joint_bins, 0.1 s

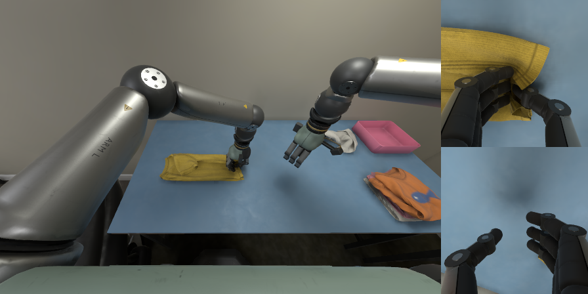R joints 125 52 -122 116 -77 17 19, 475 -293 152, 0 1 -100, -64 76 1, 34, tips 0 -27 145, 23 25 147, 0 25 146, -23 25 147. L joints 103 -12 -124 74 -62 21 -96, 525 -74 18, 0 6 -100, -4 -100 -6, 0, tips 0 6 141, 23 -10 145, 0 -12 145, -23 -11 144. Torso joints 657. Base. Head 0 49. Camera 133 -2 601, 66 0 -75, 0 -100 0

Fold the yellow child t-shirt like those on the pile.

128 128 128 128 128 128 128 68 128 128 128 128 128 128 128 128 128 128 128 128 129 128 128 128 128 129 128 0 128 127 127 128 129 128 128 128 128 128 129 128 128 128 128 128 128 128
